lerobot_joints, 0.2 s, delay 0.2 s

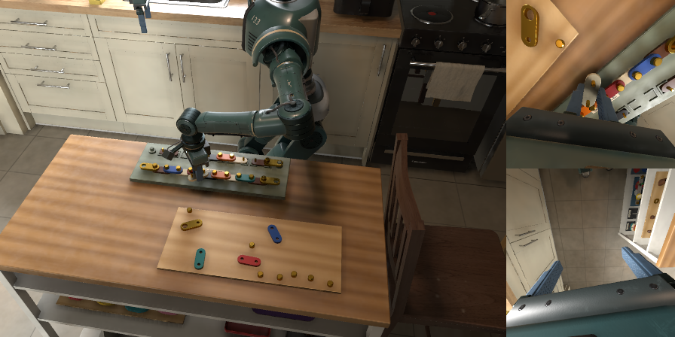R joints 112 33 -99 79 -73 97 -135, 525 -185 269, 0 0 -100, 0 100 0, 110. L joints 52 96 -65 117 -91 77 44, 319 445 78, -1 -2 -100, 38 -92 1, 25. Torso joints 384. Base. Camera 192 1400 1043, -3 -71 -71, -100 5 0
{"right_j1.pos": 111.7, "right_j2.pos": 33.2, "right_j3.pos": -98.9, "right_j4.pos": 78.8, "right_j5.pos": -72.9, "right_j6.pos": 96.7, "right_j7.pos": -134.8, "right_grip.pos": 100, "left_j1.pos": 51.6, "left_j2.pos": 96.2, "left_j3.pos": -64.6, "left_j4.pos": 116.8, "left_j5.pos": -91.0, "left_j6.pos": 77.0, "left_j7.pos": 43.8, "left_grip.pos": 23, "t1.pos": 384.0, "forward.pos": 0.0, "left.pos": 0.0, "turn_left.pos": 0.0}

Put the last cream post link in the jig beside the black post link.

{"right_j1.pos": 111.7, "right_j2.pos": 33.2, "right_j3.pos": -98.8, "right_j4.pos": 78.8, "right_j5.pos": -72.9, "right_j6.pos": 96.7, "right_j7.pos": -134.8, "right_grip.pos": 100, "left_j1.pos": 52.5, "left_j2.pos": 82.4, "left_j3.pos": -61.2, "left_j4.pos": 123.2, "left_j5.pos": -96.5, "left_j6.pos": 85.4, "left_j7.pos": 45.3, "left_grip.pos": 0, "t1.pos": 384.1, "forward.pos": -0.2, "left.pos": 0.0, "turn_left.pos": 0.0}
